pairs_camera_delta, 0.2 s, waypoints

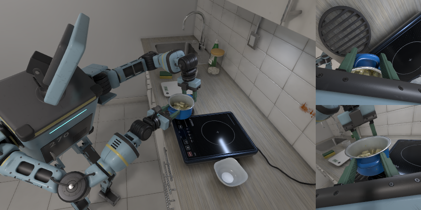R 70 24 894, 67 -39 63, 74 43 -52, 53. L 171 -35 984, 15 79 59, 73 32 -61, 52. Camera 753, 0 -76 -64

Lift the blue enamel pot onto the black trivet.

R: position x=-20 y=-16 z=+26 rotation rx=+0.0 ry=-2.4 rz=-2.6 grip=-10 | L: position x=-25 y=-21 z=+29 rotation rx=+0.0 ry=-2.3 rz=-1.9 grip=-10
